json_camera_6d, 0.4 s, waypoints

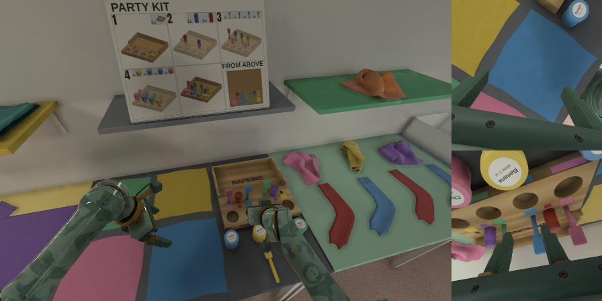R 116 210 661, -9 11 99, -99 6 -10, 42. L -198 229 550, 29 58 76, 53 56 -63, 110. Base. Head -12 42. Camera 709, 0 -74 -67
{"right": {"position": [0.116, 0.210, 0.661], "rotation": [0.072, 0.992, -0.103, -0.993, 0.061, -0.099], "gripper": 0.042}, "left": {"position": [-0.198, 0.229, 0.550], "rotation": [0.795, -0.589, 0.148, 0.534, 0.562, -0.632], "gripper": 0.110}, "base": [0.000, 0.000, 0.000], "head": [-0.211, 0.733]}

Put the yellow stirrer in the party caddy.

{"right": {"position": [0.126, 0.226, 0.639], "rotation": [0.036, 0.925, -0.378, -0.999, 0.022, -0.041], "gripper": 0.042}, "left": {"position": [-0.198, 0.229, 0.550], "rotation": [0.795, -0.589, 0.148, 0.534, 0.562, -0.632], "gripper": 0.110}, "base": [0.000, 0.000, 0.000], "head": [-0.211, 0.733]}
